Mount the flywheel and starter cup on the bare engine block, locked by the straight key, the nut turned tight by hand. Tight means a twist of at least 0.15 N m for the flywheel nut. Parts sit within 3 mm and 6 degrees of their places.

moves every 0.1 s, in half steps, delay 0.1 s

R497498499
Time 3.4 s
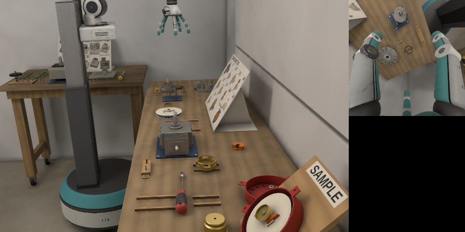C520 R491561785500600500485500599158t500410647i585472647m553573647r447573647l415472647e409439795

Rt500498499i502499499m501502499r499502499l498499499
Rt500490495i510497495m506508495r494508495l490497495
Rt500481488i519494489m512516489r488516489l481494489
Rt500477483i523493484m514520484r486520484l477493484
Rt500481485i519494486m512516486r488516486l481494486
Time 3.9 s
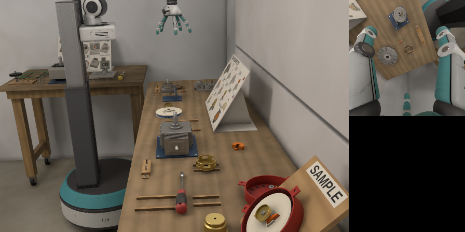C520 R491561785500600500485500599158t500393636i602467638m563586638r437586638l398467638e409439795

Rt500490491
hold
Rt500500499
hold
R502502499
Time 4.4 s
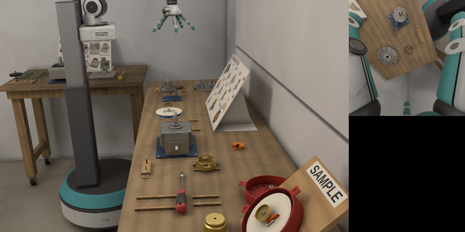C520 R491561785500600500485500599158t500383627i613463629m570596629r430596629l387463629e409439795

R506510499
R516522501500504500500
R527536505500508500500
R538550507500518500500
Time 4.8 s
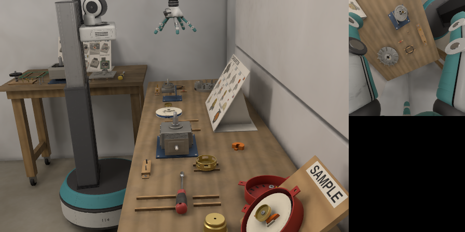C520 R495566785500600500488500599158t500383627i613463629m570596629r430596629l387463629e415441794

R550562508500530500500
R555570510501544497500
R560576510501556497500
R557576509499564498500
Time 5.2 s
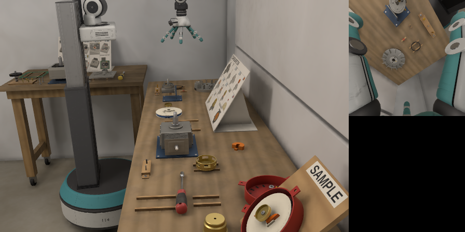C520 R508582788500600500521500598158t500383627i613463629m570596629r430596629l387463629e432451794

R555574510499568498500
R553570511501570497500
R551568510501570497500
R550568508502570499500
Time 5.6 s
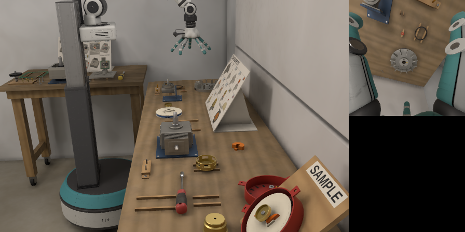C520 R520598790500600500567500574158t500383627i613463629m570596629r430596629l387463629e447464794

R550570508500570500500
R554576508499568498500
R558582511501566497500
R555582510501558497500
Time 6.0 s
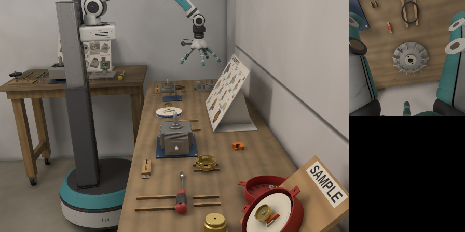C520 R533615792500600500595500530158t500383627i613463629m570596629r430596629l387463629e459482795

R550580508499544498500
R538570507499528498500
R527560505501514497500
R514544502
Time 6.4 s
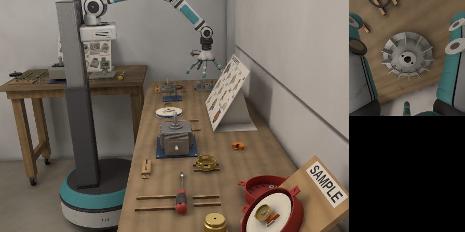C520 R542632794500600500600500506158t500383627i613463629m570596629r430596629l387463629e466500796

R504528500
R500512500
R497504499
hold
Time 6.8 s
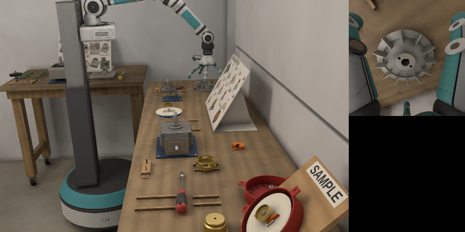C520 R543636794501600500600499506158t500383627i613463629m570596629r430596629l387463629e467504796

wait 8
R497496499
hold
hold
Rt500501501i499500500l501500500
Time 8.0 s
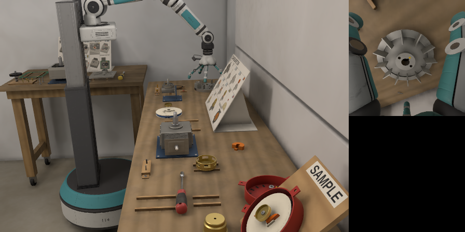C520 R543636794501600500600499506158t500383627i613463629m570596629r430596629l387463629e467504796

R497504497500502500500t500504504i496501503m497497503r503497503l504501503
R497512497t500508507i492503505m495493505r505493505l508503505
R496524495t500510509i490503507m493491507r507491507l510503507
R496534495t500511509i489504507m493491507r507491507l511504507
R494538496t500511508i490503507m494491507r506491507l510503507
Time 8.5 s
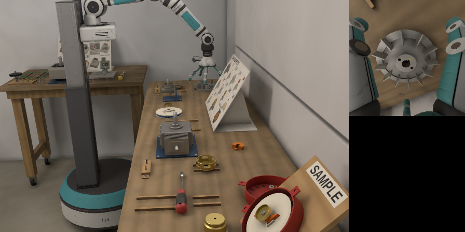C520 R542640794501600500600499506158t500392635i604466635m564588635r436588635l396466635e467508796

R497534497500500500500t500511508i491503506m494492507r506492507l509503506
R497526499t500511507i491503506m494492507r506492507l509503506
R498516501t500511505i490503506m494491506r506491506l510503506
R500506500500500500500t500502500i490503505m493490505r507490505l510503505
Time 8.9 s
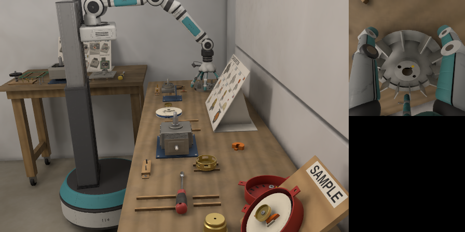C520 R541647793500600500600500506158t500404644i593470642m557579643r443579643l407470642e468513796

Rt500498498i489503504m493490503r507490503l511503504
Ri490503502m500501500r500501500l510503502
Rt500503502i491503504m497498502r502498502l509503504
Rt500516506i477509507m488485506r512485506l524509507
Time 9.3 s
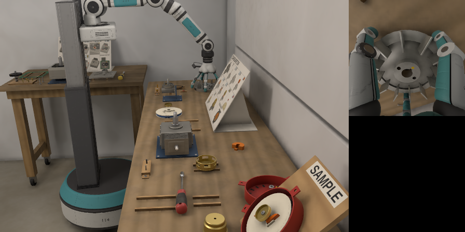C520 R542647793500600500600500506158t500402642i586472645m555575644r445575644l414472645e468514796

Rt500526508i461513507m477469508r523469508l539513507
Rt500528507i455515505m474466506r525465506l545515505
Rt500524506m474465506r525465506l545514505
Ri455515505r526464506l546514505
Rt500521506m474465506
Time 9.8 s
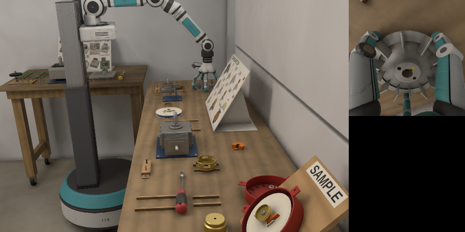C520 R542647793500600500600500506158t500409644i584473646m554573646r447574645l415473646e468514796

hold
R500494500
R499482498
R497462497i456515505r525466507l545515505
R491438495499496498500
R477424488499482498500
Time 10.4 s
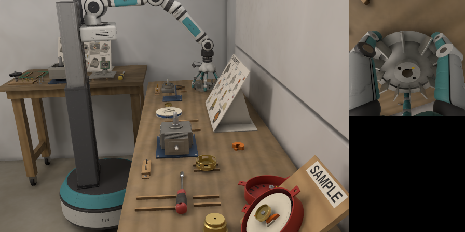C520 R541643793500600500600500506158t500410645i584473646m553573646r446574645l415473646e467507795

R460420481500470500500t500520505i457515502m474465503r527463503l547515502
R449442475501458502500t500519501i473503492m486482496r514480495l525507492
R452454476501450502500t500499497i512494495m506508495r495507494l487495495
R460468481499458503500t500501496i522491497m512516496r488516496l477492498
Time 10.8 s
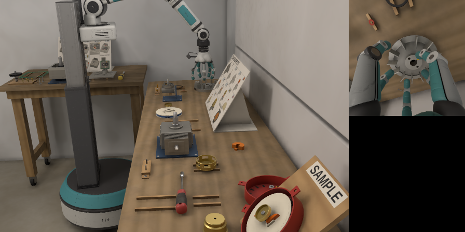C520 R533628789501600501595499531080t500438651i535489648m524533650r476533649l465489647e462490793

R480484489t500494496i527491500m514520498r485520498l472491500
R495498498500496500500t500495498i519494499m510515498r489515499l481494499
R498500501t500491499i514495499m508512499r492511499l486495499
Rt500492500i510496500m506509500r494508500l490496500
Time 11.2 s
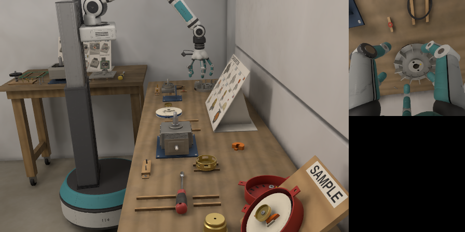C520 R530626787500600500590500544119t500432647i563480647m539554647r460554647l436480647e461487792

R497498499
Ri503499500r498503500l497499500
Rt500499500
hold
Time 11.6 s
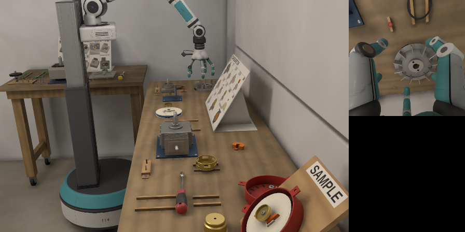C520 R530625787500600500590500544134t500425647i571476647m544561647r456561647l428477647e461487792

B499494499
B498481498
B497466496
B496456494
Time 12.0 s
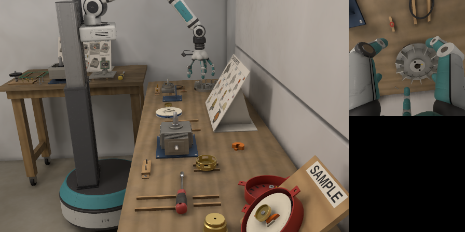C520 R530625782500600500590500544135t500425647i572476647m544561647r456561647l428477647e461487784

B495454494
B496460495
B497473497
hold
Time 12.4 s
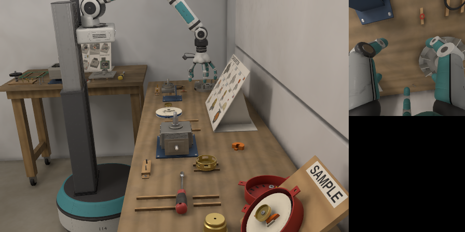C520 R531626757500600501591499542135t500425647i572476647m544561647r456561647l428477647e462487765

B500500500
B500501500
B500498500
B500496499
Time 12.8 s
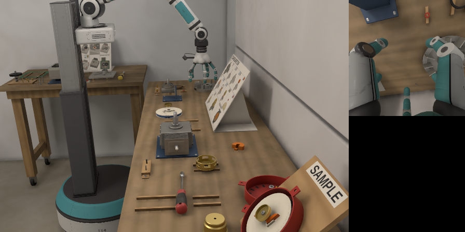C520 R530625759500600500591500542135t500425647i572476647m544561647r456561647l428477647e462487765

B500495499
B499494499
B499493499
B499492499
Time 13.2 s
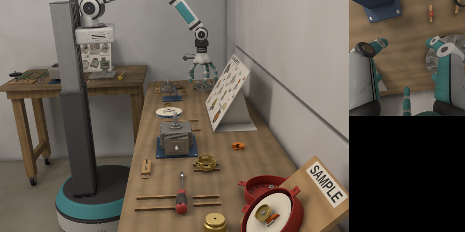C520 R531626756500600500591500542135t500425647i572476647m544561647r456561647l428477647e462487762

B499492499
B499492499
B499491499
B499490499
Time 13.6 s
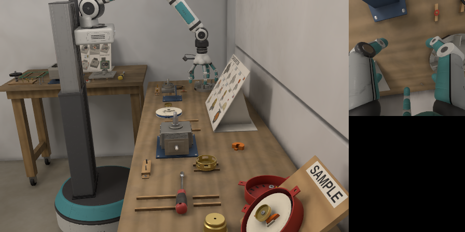C520 R530625751500600500591500542135t500425647i572476647m544561647r456561647l428477647e462487758

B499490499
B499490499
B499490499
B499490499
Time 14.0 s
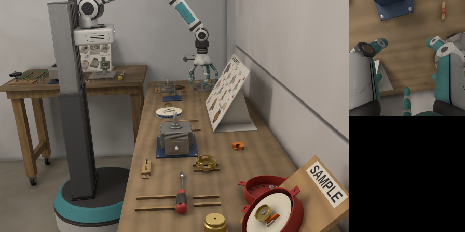C520 R530626746500600500591500541135t500425647i572476647m544561647r456561647l428477647e462487753

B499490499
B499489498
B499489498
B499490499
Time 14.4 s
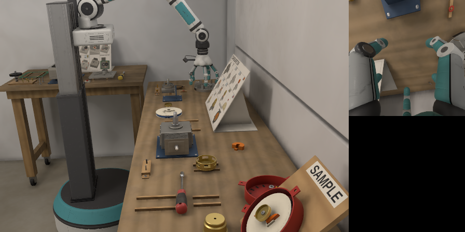C520 R530625741500600500591500541135t500425647i572476647m544561647r456561647l428477647e462487748

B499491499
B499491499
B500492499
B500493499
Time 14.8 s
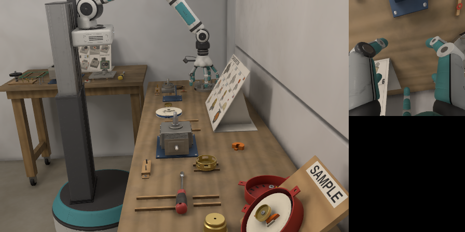C520 R530625736500600500591500541135t500425647i572476647m544561647r456561647l428477647e462487744

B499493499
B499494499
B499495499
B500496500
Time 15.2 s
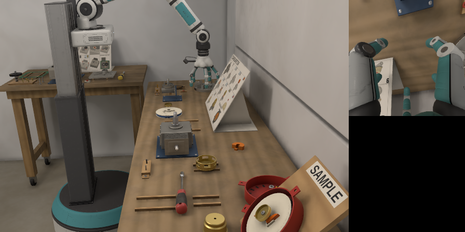C520 R530625733500600500591500540135t500425647i572476647m544561647r456561647l428477647e462487741

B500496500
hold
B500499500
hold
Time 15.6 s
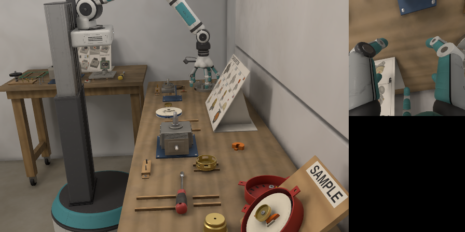C520 R531626732500600500592500540135t500425647i572476647m544561647r456561647l428477647e462487740

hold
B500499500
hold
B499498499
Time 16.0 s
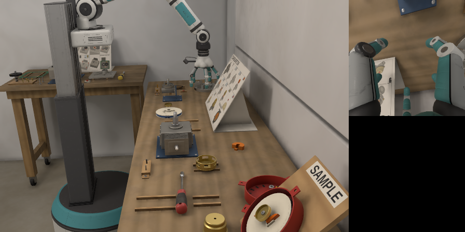C520 R531625732500600500591500540135t500425647i572476647m544561647r456561647l428477647e462487739

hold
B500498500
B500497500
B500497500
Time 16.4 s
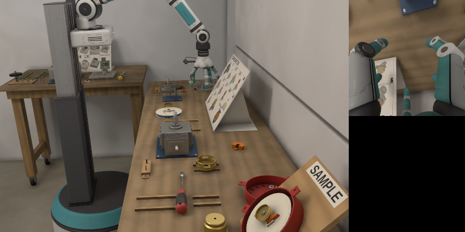C520 R531625730500600500592500540135t500425647i572476647m544561647r456561647l428477647e462487738

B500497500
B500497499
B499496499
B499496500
